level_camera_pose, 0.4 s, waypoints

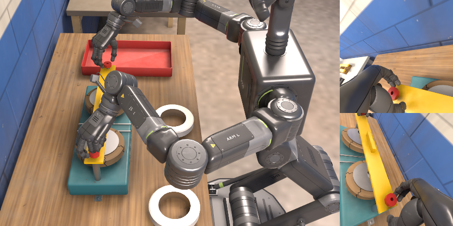R -213 867 1226, 0 100 -1, -71 -1 -70, 39, tips 15 20 124, 24 76 126, 6 73 125, -10 40 66, -21 39 59. L -198 865 775, 0 100 -1, 71 1 70, 39, tips 15 -20 124, 23 -73 126, 7 -75 125, -10 -40 66, -22 -39 60. Base. Camera 1851, 2 68 73, 100 -4 0
R447717556500600499429499430039t500500500i500500500m500500500r500500500l500500500 L451716444500600499571501570039t500500500i500500500m500500500r500500500l500500500 B500500500

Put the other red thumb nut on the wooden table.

R448717552500600500429500430032t500504500i500497499m500496500r499500500 L452717440500600499571501570031t500495500i500507500m499500500
